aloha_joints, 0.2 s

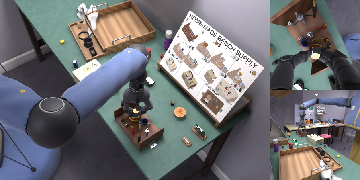R joints 96 46 -114 99 -70 1 -26, 762 -325 65, -1 0 -100, -98 19 1, 11, tips 0 -20 175, 15 2 172, -15 23 177. Torso joints 738. Base. Camera 608 -993 1159, 13 58 -80, 98 -22 0
[1.681, 0.796, -1.994, 1.736, -1.227, 0.019, -0.448, 0.07, 0.000, -0.020, 0.175, 0.015, 0.002, 0.172, -0.015, 0.023, 0.177, 0.738, 0.000, 0.000, 0.000]

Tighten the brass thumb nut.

[1.680, 0.791, -1.993, 1.740, -1.224, 0.016, -0.441, 0.14, 0.000, -0.022, 0.175, 0.015, 0.014, 0.175, -0.015, 0.029, 0.179, 0.738, 0.000, 0.000, 0.000]
